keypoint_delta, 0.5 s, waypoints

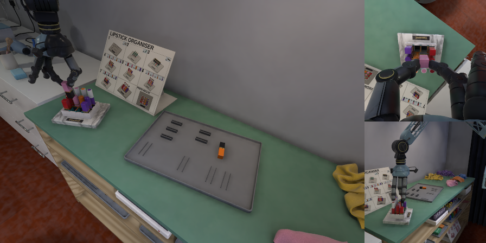R -422 399 669, -3 100 -6, -99 -2 11, 12, tips 0 -20 175, 30 108 170, 0 15 177, -30 95 176. Camera 581, 5 65 76, 100 -8 0

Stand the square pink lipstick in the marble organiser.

R503525511480498484504497481t500507498i500501499m500489496r500500500
